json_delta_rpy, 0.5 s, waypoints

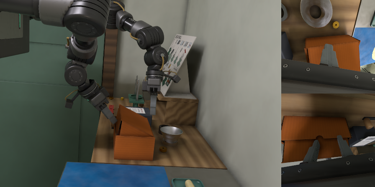R 498 -6 935, 57 27 -77, -45 89 -2, 48. L 650 39 957, 3 -31 -95, -9 -95 30, 0. Base. Camera 589 -962 1259, 1 97 -23, 100 1 9

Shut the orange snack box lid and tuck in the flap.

{"right": {"position": {"x": -1.2, "y": -0.2, "z": 0.5}}, "left": {"position": {"x": -62.4, "y": -14.6, "z": 29.7}, "rotation": {"roll": 0.0, "pitch": 0.2, "yaw": -0.1}}}
